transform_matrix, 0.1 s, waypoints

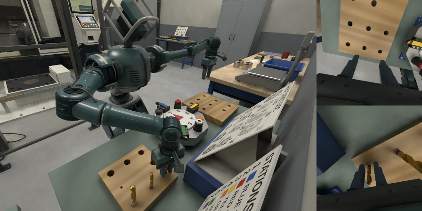R 518 -291 855, 0 0 -100, -39 -92 0, 22. L 387 338 1036, -1 0 -100, -13 -99 0, 53. Base. Camera 687 -593 1350, -51 69 -51, 79 61 4
right matrix: 0.923 -0.386 -0.005 0.518 -0.386 -0.923 -0.002 -0.291 -0.004 0.003 -1.000 0.855; gripper: 0.022
left matrix: 0.991 -0.133 -0.006 0.387 -0.133 -0.991 -0.001 0.338 -0.006 0.002 -1.000 1.036; gripper: 0.053
base: 0.000 0.000 0.000

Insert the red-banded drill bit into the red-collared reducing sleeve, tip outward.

right matrix: 0.920 -0.392 0.003 0.518 -0.392 -0.920 -0.002 -0.291 0.004 0.000 -1.000 0.857
left matrix: 0.991 -0.133 -0.006 0.388 -0.133 -0.991 -0.001 0.338 -0.006 0.002 -1.000 1.037
base: -0.001 0.000 0.000
